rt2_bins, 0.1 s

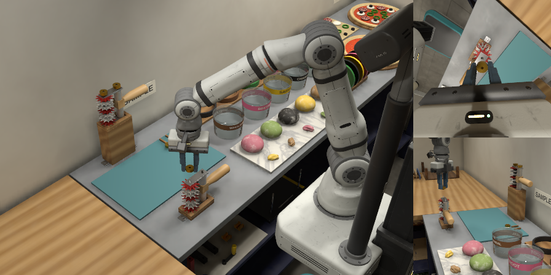R 400 314 193, -1 0 -100, 79 61 -1, 25. Base. Camera -379 1094 1190, 53 -58 -63, -74 -68 0

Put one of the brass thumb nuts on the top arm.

0 128 128 122 128 128 128 219 128 128 128
